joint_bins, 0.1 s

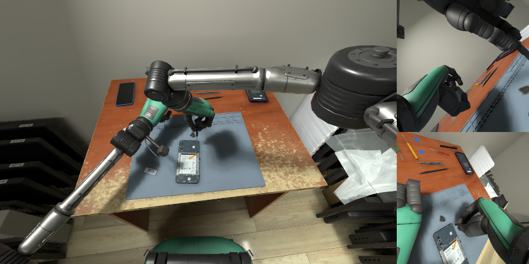R joints 94 8 -98 87 66 -107 134, 480 8 846, -12 3 -99, 54 -84 -9, 0, tips 13 38 125, 21 48 122, 4 53 122, -9 33 67, -19 34 62. L joints 15 30 -27 103 -3 -7 23, 590 99 824, 73 -26 -63, -52 38 -76, 10, tips 17 -29 107, 18 -65 108, 6 -43 74, -10 -40 66, -21 -40 60. Torso joints 217. Base. Head 0 44. Camera 148 0 1258, 60 0 -80, 0 -100 0

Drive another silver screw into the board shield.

131 125 124 123 137 129 138 1 128 128 128 128 128 128 128 128 128 128 128 128 128 128 128 128 128 128 128 128 128 128 27 128 128 128 128 128 128 128 128 128 128 128 128 128 128 128 128 128 128 128 128 128
